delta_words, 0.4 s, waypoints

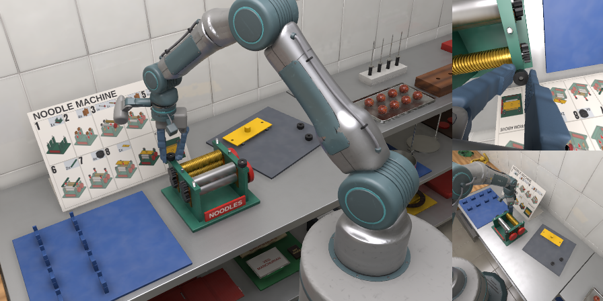R -210 785 1107, -8 100 -1, -99 -8 -8, 23. Base. Camera 928, -3 57 82, 100 5 0

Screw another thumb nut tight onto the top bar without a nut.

R right 3 up 2 away 10 cw 53 close 23 B500500500
